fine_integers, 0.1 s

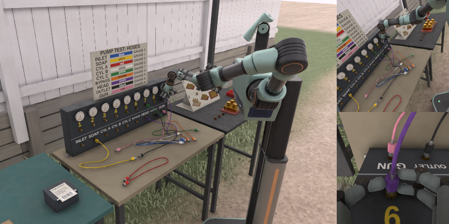R 522 -633 158, 25 -18 -95, 59 81 0, 14, tips 0 -18 129, 12 14 132, -12 12 131. L 351 98 554, 4 -94 -34, -91 11 -40, 126, tips 0 102 126, 12 -103 129, -12 -103 129. Base. Camera 487 1387 981, 0 -91 -42, -100 -2 3
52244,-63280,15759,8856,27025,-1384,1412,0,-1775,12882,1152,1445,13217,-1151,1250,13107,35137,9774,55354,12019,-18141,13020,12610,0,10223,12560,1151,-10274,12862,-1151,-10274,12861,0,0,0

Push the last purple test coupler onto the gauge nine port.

52194,-63274,15749,8867,27017,-1397,1785,0,-1894,12850,1151,1645,13217,-1152,1550,13107,35132,9789,55347,12023,-18128,13015,12610,0,10194,12531,1152,-10262,12835,-1152,-10262,12835,3,1,1
